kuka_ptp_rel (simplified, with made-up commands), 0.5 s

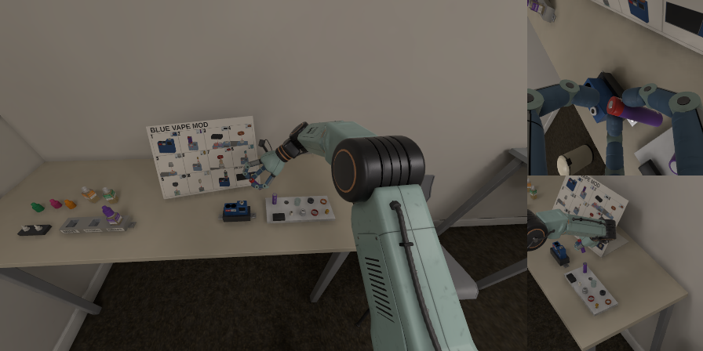R joints -5 42 68 49 70 66, 583 231 976, -7 72 -69, 8 -69 -72, 25, tips 0 -26 133, 14 9 140, -16 9 140. Torso joints 246. Camera 57 207 1498, 73 -3 -69, -4 -100 0

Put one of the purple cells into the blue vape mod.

PTP_REL {A1 1.23, A2 1.99, A3 7.15, A4 21.44, A5 4.26, A6 -12.86}
GRIP(22.1)
